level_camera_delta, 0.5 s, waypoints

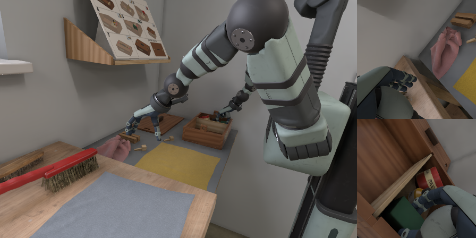R 314 400 1173, 11 99 3, -91 9 40, 31, tips 13 18 104, 19 62 105, 6 62 105, -9 37 47. L -81 272 610, 0 100 0, 92 0 -38, 81, tips 13 10 103, 18 -89 104, 3 -89 105, -11 -90 102. Base. Camera 1259, 3 32 95, 99 -10 0

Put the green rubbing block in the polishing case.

R501505498499500500501t500499500i500501500m500501500r500500500 L500500499500500500500 B500500500
